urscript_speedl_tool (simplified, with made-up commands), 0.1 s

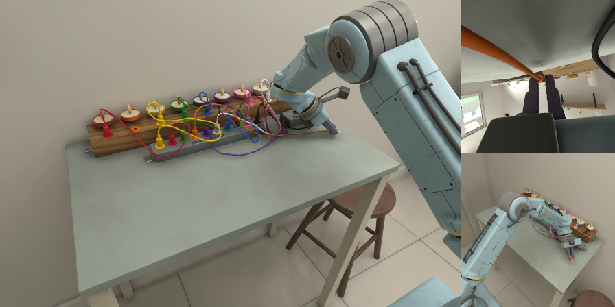R 302 425 699, 76 65 0, 0 0 100, 11. Base. Camera 1244, 1 60 80, 100 -2 0

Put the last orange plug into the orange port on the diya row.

speedl(in_tool([-0.055, -0.018, -0.163, 0.03, 0.41, 0.27]), a=5)
rq_move(255)
set_base([0.000, 0.000, 0.00])
